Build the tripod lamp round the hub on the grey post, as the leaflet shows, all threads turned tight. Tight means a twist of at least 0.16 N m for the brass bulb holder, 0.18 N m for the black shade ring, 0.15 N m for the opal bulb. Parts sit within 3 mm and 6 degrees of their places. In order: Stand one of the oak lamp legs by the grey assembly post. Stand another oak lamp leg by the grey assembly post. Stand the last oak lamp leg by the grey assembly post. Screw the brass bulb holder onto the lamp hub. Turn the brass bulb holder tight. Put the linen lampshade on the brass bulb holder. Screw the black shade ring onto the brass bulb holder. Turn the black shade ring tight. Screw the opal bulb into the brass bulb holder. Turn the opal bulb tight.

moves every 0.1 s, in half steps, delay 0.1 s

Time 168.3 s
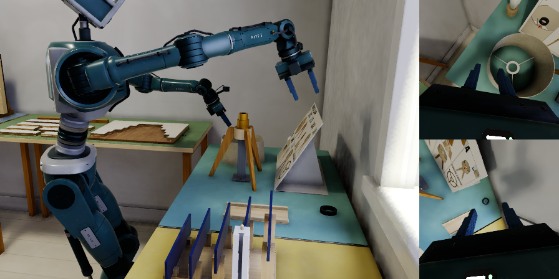C515 R579543548543590504586460468056e488508518 L522601686552582525530511405038e424554698

L507514505
hold
L500500500
hold
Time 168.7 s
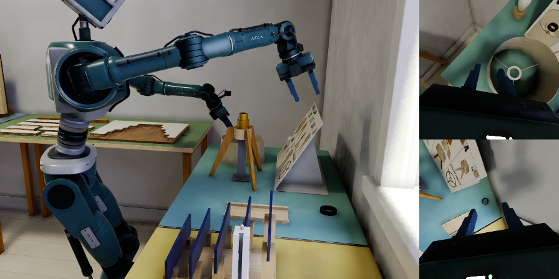C515 R579544548543590504586460468056e488508518 L524604687551581527533510406038e425555697

hold
L506512500
L511524500
L515534501
L519538505
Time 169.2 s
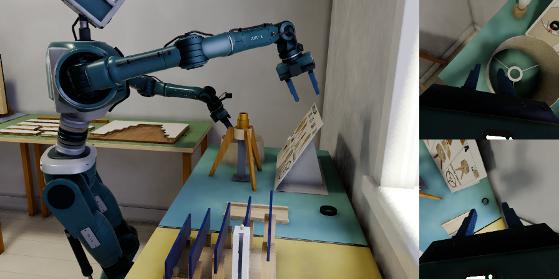C515 R579544548543590504586460468056e488508518 L525607687551581527533510406038e426556696

L522540508
L521536512
L517528511
L512520507
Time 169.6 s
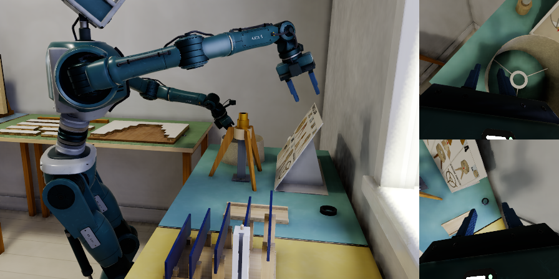C515 R579544548543590504586460468056e488508518 L530615689551581527533510406038e429559692

L507512505
L502504501
hold
hold
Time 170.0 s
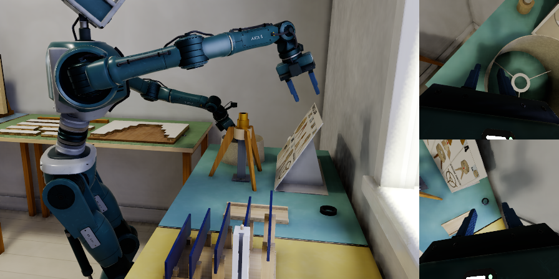C515 R579544548543590504586460468056e488508518 L531617690552581527533510406038e431560690

L500500500
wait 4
L503500499
hold
hold
hold
L500500500500500500462
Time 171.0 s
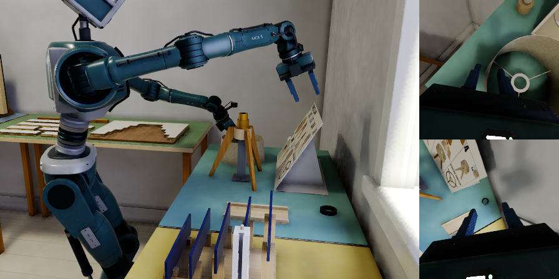C515 R579544548543590504586460468056e488508518 L532618690552581527533510406038e431560690

hold
hold
hold
hold
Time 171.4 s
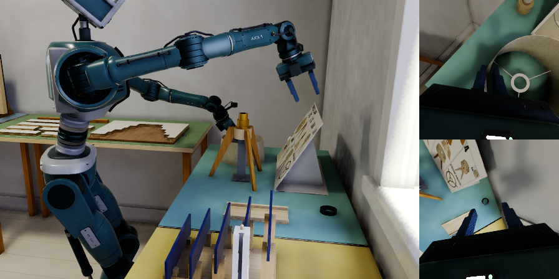C515 R579544548543590504586460468056e488508518 L532618690552581527533510406011e431560690

hold
hold
hold
L500492500
L500478500
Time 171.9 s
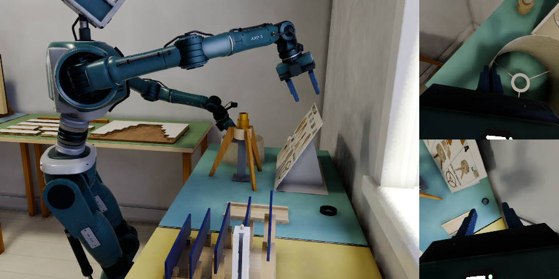C515 R579544548543590504586460468056e488508518 L532617690551581527533511406005e431560690

L501458496
L501438492498502499500e501472515
L504420484498504499500e504464517
L504404478500506500500
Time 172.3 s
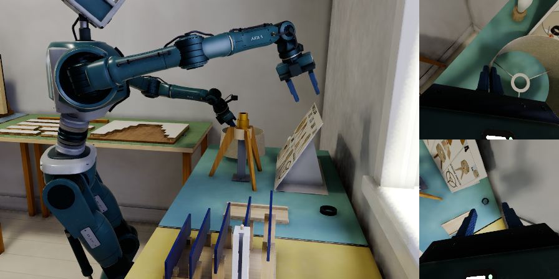C515 R579544548543590504586460468056e488508518 L532607688552581526532510406005e431557692

L507392470500510500500
L509384465500510500500
L509384459499512502500
L509386452499514502500
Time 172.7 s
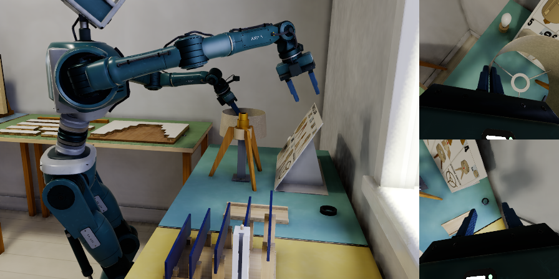C515 R579543548543590504586460468056e487508518 L533583681553581523525511404005e433548694

L510388446500514500500
L512390440498514499500
L511394436498516499500
L513398432500518500500
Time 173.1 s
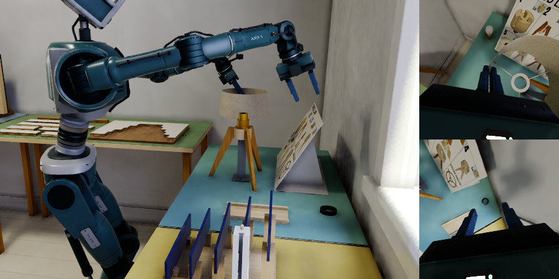C515 R579544548543590504586460468056e487508518 L536555667556582515512510401005e442536690

L512404421500520500500
L514414411498522499500
L514432400499524497500
L514458388499528497500
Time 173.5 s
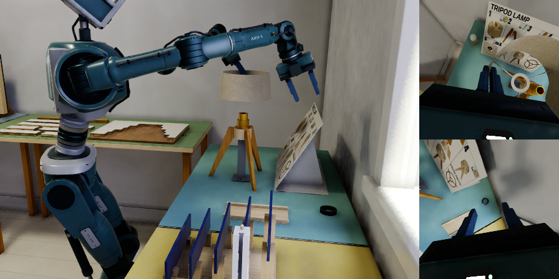C515 R579544548543590504586460468056e487508518 L538538651557582507498510401005e448528683

L515492392500528500500
L511530408500524500500
L507552434498518499500
L504556461498512499500
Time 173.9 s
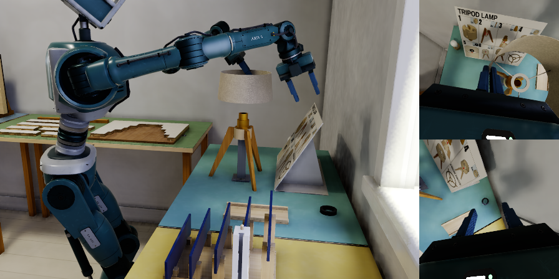C515 R579544548543590504586460468056e487508518 L541539629558581496479511403005e455526674

L503546482498506499500
L501534492
L499524497
L498520499499502502500
